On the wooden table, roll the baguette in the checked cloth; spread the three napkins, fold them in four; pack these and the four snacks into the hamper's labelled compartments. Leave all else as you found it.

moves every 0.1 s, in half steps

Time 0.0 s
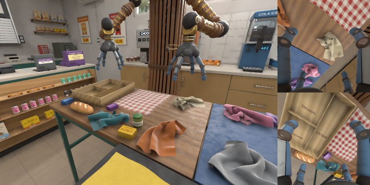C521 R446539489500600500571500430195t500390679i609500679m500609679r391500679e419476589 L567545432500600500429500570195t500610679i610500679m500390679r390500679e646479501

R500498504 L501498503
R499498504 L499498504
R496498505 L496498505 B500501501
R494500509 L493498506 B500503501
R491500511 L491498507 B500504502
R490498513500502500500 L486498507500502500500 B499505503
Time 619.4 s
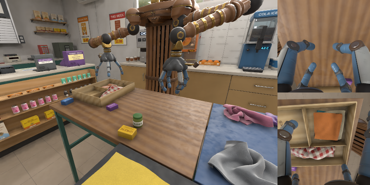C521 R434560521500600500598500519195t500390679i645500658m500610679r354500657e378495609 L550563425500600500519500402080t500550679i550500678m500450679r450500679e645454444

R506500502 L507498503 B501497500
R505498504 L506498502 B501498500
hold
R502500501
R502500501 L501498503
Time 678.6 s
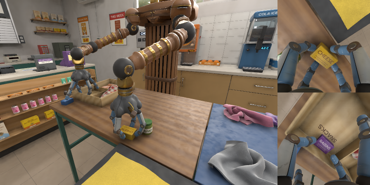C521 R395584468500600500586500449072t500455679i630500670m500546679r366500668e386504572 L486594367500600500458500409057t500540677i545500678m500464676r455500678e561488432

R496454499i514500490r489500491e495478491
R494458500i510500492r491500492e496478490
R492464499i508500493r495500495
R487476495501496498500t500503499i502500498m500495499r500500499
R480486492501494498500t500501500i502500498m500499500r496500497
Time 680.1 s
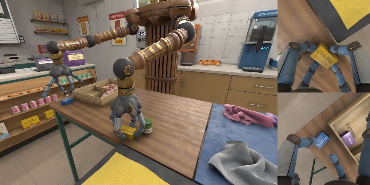C521 R369574457502600504592499461062t500458678i646500657m500540678r354500658e388492557 L486594367500600500457500409057t500540677i545500678m500464676r455500678e561488432

R491510496m500501500
R496506500i504500497
R499502502
Ri504500496
Ri501500499
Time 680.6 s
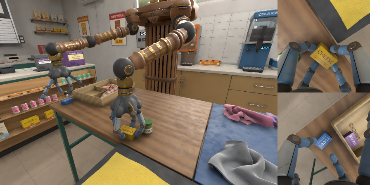C521 R367576456501600503592500461063t500458679i646500657m500541679r354500658e389493555 L486594367500600500457500409057t500540677i545500678m500464676r455500678e561488432

hold
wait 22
R501504503
R501510503
R502516501
R502524501500502500500
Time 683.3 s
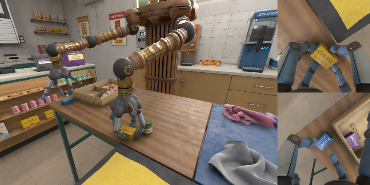C521 R367579456501600503592500461063t500458679i646500657m500541679r354500658e390494555 L486594367500600500457500409057t500540677i545500678m500464676r455500678e561488432

R504530501
R501530503499504502500
R501528503
R501528503498502499500t500501500
R501526503t500504499i498500502m500496499r501500501
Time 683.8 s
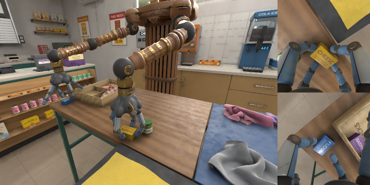C521 R367588455502600503591500459063t500458679i646500657m500541679r354500658e392499554 L486594367500600500457500409057t500540677i545500678m500464676r455500678e561488432

R501522503t500502500i499500500m500499500r500500499
R502516501t500503499i499500501m500497499r501500500
R502512501t500499500i501500499m500501501r499500499
R503508503r497500497
R503504503m500501501r497500497
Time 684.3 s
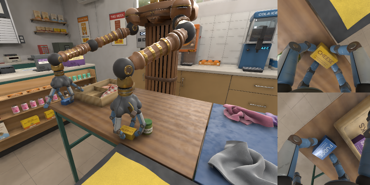C521 R367592455502600503591500459060t500460678i646500658m500540679r358500661e394501553 L486594367500600500457500409057t500540677i545500678m500464676r455500678e561488432

Rr495500496
hold
Rt500502500m500497500r495500496
Rt500508500m500491500
Rt500503500m500498499
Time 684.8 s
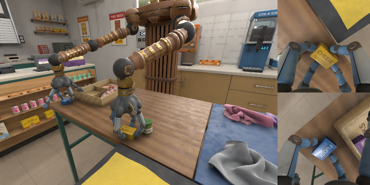C521 R367593455502600503591500459055t500463679i646500658m500537679r355500658e394501553 L486594367500600500457500409057t500540677i545500678m500464676r455500678e561488432

Rt500504499i498500502m500493498r501500501
Rt500501500i501500500m500497500r500500499
Rt500504501
Rt500503501m500497501
Rt500502500m499500500r497500497
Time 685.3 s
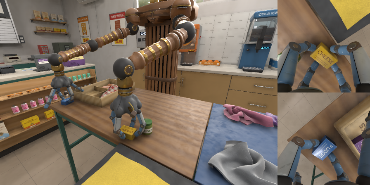C521 R367593455502600503591500459044t500468679i646500658m500532679r359500662e394501553 L486594367500600500457500409057t500540677i545500678m500464676r455500678e561488432

Rt500503498i499500500m500494498r496500497
Rt500506497i496500503m500490496r499500499
Rt500508497i492500506m500487495r504500503
Rt500507497i493500506r508500506
Ri495500504r508500506
